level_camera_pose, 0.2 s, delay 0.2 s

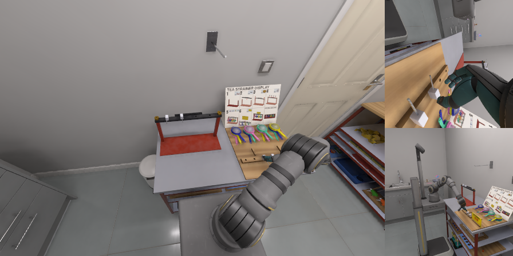R 441 657 377, -7 82 57, -99 -1 -12, 33, tips 12 16 104, 18 62 106, 3 62 105. Base. Head -8 47. Camera 1554, 0 73 68, 100 0 0
R610664344493582557401499488033t500500500i500500500m500500500 B500500500 E500500

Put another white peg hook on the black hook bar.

R610666345493582557401500489033
